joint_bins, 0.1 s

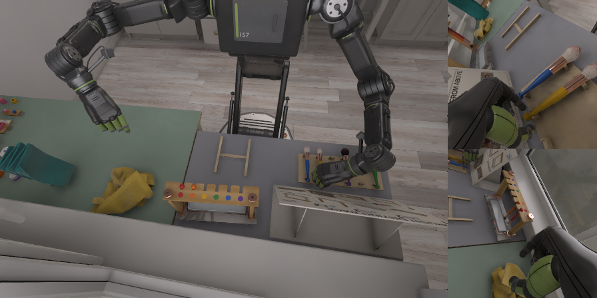R joints 71 74 -57 93 107 -74 -36, 474 -369 293, 0 0 -100, 62 78 1, 22, tips 15 21 124, 15 72 125, 7 44 74, -10 40 66, -21 39 60. L joints 20 40 -14 84 77 -84 -82, 448 291 33, 11 0 -99, -6 100 0, 15, tips 15 -26 125, 15 -67 125, 6 -43 74, -10 -40 66, -21 -39 60. Torso joints 430. Base. Camera 819 71 871, -46 -17 -87, -20 98 -8

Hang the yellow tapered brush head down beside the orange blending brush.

128 128 128 128 128 128 128 58 128 128 128 128 128 128 128 128 128 128 128 128 128 128 128 128 128 128 128 128 128 127 39 128 128 128 128 128 128 128 128 128 128 128 128 128 128 128 128 128 128 128
